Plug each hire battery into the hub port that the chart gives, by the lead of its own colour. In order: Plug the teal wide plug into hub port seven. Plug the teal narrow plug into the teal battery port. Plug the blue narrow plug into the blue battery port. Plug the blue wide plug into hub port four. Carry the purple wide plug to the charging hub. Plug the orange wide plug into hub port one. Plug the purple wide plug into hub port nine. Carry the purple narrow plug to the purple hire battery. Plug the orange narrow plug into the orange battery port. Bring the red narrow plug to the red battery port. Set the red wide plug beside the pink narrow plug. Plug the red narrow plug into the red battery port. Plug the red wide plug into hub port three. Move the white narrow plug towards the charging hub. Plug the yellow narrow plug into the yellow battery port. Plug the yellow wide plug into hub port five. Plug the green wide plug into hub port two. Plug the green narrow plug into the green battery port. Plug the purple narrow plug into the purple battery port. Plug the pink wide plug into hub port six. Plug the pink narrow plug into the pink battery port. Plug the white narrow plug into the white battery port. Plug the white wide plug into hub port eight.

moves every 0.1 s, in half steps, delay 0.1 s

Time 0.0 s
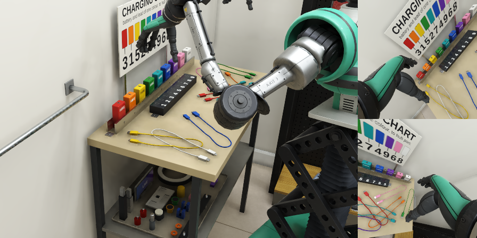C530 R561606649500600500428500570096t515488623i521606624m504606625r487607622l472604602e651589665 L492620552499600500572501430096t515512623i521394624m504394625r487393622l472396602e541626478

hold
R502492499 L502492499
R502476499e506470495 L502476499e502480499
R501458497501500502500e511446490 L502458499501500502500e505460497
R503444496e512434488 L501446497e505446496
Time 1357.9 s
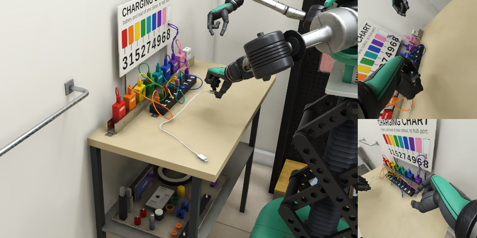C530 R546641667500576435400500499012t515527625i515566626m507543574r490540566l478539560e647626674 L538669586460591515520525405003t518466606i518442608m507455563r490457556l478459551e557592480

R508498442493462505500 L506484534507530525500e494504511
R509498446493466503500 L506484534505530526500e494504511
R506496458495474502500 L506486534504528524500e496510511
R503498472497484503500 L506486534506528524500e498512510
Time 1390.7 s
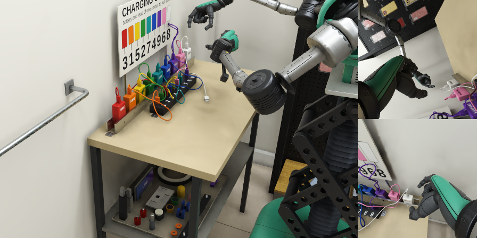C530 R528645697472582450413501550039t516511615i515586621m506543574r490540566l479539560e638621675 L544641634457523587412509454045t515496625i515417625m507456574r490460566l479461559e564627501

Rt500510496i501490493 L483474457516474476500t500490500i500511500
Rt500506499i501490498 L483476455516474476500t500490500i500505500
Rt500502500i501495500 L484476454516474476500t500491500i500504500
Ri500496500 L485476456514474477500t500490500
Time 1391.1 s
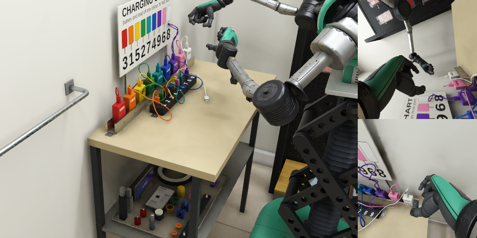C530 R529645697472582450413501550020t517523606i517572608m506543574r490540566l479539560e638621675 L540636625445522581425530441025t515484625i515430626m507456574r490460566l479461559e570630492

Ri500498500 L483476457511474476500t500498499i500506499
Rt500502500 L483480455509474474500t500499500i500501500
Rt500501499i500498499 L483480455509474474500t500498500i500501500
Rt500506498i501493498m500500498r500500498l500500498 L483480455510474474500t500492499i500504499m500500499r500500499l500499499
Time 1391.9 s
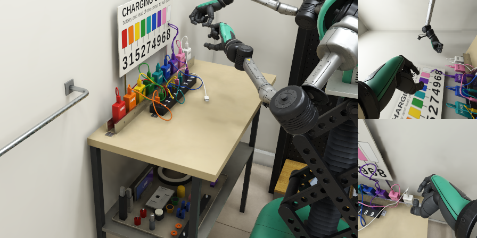C530 R529645697472582450413501550012t517527606i518565607m506543574r490540565l479539559e639621675 L532627605428535560469561427014t515474624i516434625m506456574r490460566l478461559e577625476

R534478453512492497500t500498501 L481488452504476470500i499499500e495458469
R539474444515488495500 L481490452502478471500
R538476438515488495500 L479490452502478471500t501500500
R531488432515488495500 L479490452502478469500
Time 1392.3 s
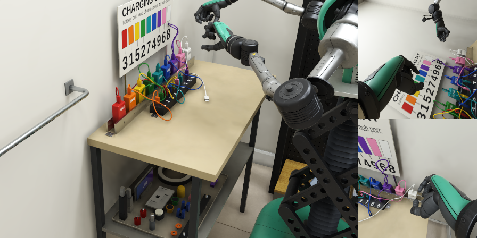C530 R536641688477587456410499545014t517526606i517568607m506543574r490540566l479539559e647623677 L528625594428549549495567426015t514474624i515433625m506456574r490460566l478461560e576616469

R521500428514488496500 L479490452502478469500
R513510425514486496500 L478494455502480469500
R508516422515486495500 L479496457501482467500
R505520421515488495500 L479500457500484465500
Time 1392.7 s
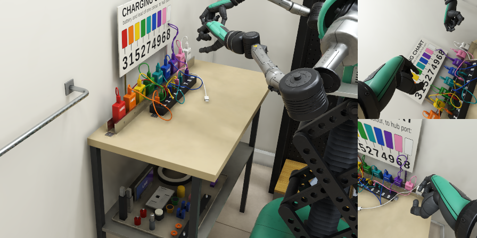C530 R541640673483592464407496536015t517526606i517568607m506543574r490540566l479539559e652624677 L524624584435565540522566429015t515474624i515433625m506456574r490460566l478461560e577608464

R505520421515488495500 L480502459500486465500
R503522422515488495500 L481504460500486465500
R502524425514488496500 L481506460500488465500
R497530429514488496500 L480510465499490463500
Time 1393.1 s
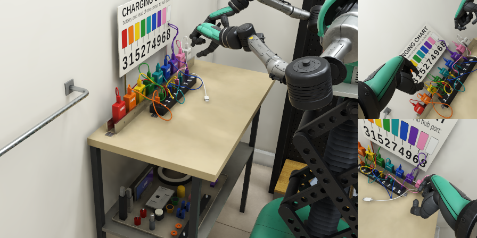C530 R542645657488596474404496528015t517526606i517568607m506543574r490540566l479539559e651626675 L520625575449579534546558433015t515474624i515433625m506456574r490460566l478461560e577599460

R493534433515488495500 L483510470499490463500
R490538437515488495500 L487514480499494463500
R489540439516488497500 L491518489500496461500
R489542439514490498500 L494520496500498461500
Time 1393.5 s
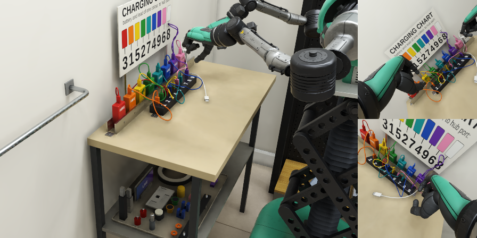C530 R541651645493598482402496520015t517526606i517568607m506543574r490540566l479539559e646630671 L517627569467589531562545436015t515474624i515433625m506456574r490460566l478461560e577594458

R489542439514490496500 L496522500501500462500
R489542439515488495500 L496524500501502462500
R487542440516488497500 L496524500503502462500
R487542440516488497500 L496528500503506462500
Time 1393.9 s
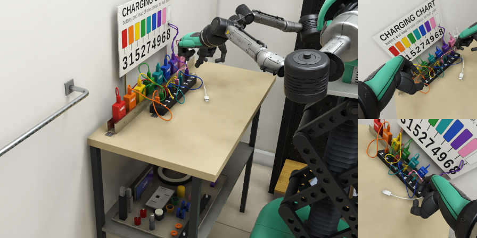C530 R539661631497600494401497510015t517526606i517568607m506543574r490540566l479539559e640633665 L516632568496595531573524437015t515474624i515433625m506456574r490460566l478461560e574596461

R490542441514490496500 L496530500504510463500
R489542446514490496500 L496532500506512465500
R491542454512492497500 L494534501507512466500
R495542469508494499500 L494534501505512467500
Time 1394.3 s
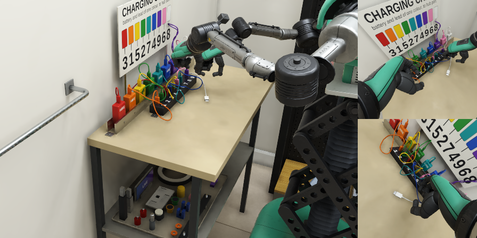C530 R536669620499600504400499503015t517526606i517568607m506543574r490540566l479539559e634636658 L516638568520592533574508433015t515474624i515433625m506456574r490460566l478461560e571601466

R499538483504496500500 L496530502506512469500
R499530494e501502497 L498522501505510476500
R499520498 L500514500503506486500
hold
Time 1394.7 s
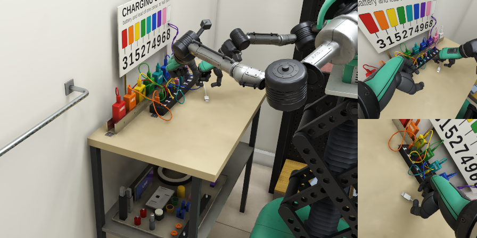C530 R535678614500600509400500499015t517526606i517568607m506543574r490540566l479539559e632637654 L516645568545582535567494426015t515474624i515433625m506456574r490460566l478461560e568607472

L500502500499500498500
hold
L500500500500500500500
hold
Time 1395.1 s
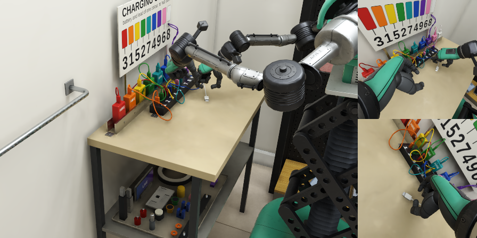C530 R535680614500600509400500499015t517526606i517568607m506543574r490540566l479539559e632637654 L516646568548581534566492426015t515474624i515433625m506456574r490460566l478461560e567608473

hold
R502508495
R502518490500502500500
R501530487
R500536485503504501500
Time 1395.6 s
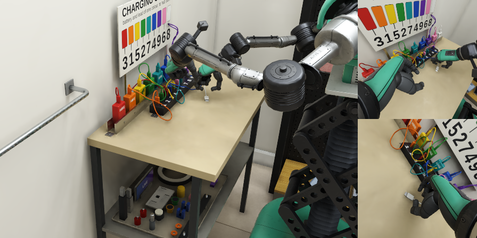C530 R535682613500600509400500500015t517526606i517568607m506543574r490540566l479539559e632638653 L516646568548581534566492426015t515474624i515433625m506456574r490460566l478461560e567608473

R500532485
R500526491
R501520497
R502516499
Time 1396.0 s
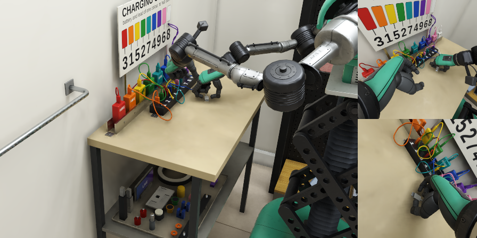C530 R535689611500599510400500501015t517526606i517568607m506543574r490540566l479539559e632640650 L516646568548581534566492426015t515474624i515433625m506456574r490460566l478461560e567608473

R500510500
R500508500
hold
hold
